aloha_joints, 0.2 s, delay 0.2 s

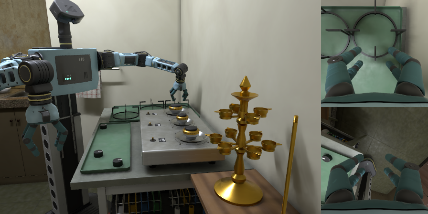R joints 79 49 -68 66 -103 99 -60, 570 -376 1018, 0 -1 -100, -27 -96 1, 45, tips 18 -31 131, 19 31 131, -19 31 131, -19 -31 131. L joints 96 93 -108 86 -109 95 41, 313 637 956, -31 29 -91, 69 73 0, 57, tips 19 37 131, 19 -36 131, -19 -36 131, -19 36 131. Torso joints 737. Base. Camera 1251 -649 1302, -63 74 -25, 76 65 -2
[1.680, 1.618, -1.881, 1.507, -1.894, 1.655, 0.722, 0.51, 0.019, 0.037, 0.131, 0.019, -0.036, 0.131, -0.019, -0.036, 0.131, -0.019, 0.036, 0.131, 1.374, 0.849, -1.183, 1.146, -1.798, 1.730, -1.040, 0.41, 0.018, -0.031, 0.131, 0.019, 0.031, 0.131, -0.019, 0.031, 0.131, -0.019, -0.031, 0.131, 0.737, 0.000, 0.000, 0.000]

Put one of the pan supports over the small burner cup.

[1.670, 1.619, -1.886, 1.495, -1.895, 1.639, 0.717, 0.51, 0.019, 0.037, 0.131, 0.019, -0.037, 0.131, -0.019, -0.037, 0.131, -0.019, 0.037, 0.131, 1.374, 0.848, -1.183, 1.146, -1.798, 1.730, -1.040, 0.41, 0.018, -0.031, 0.131, 0.019, 0.032, 0.130, -0.019, 0.032, 0.130, -0.019, -0.030, 0.130, 0.737, 0.000, 0.000, 0.000]
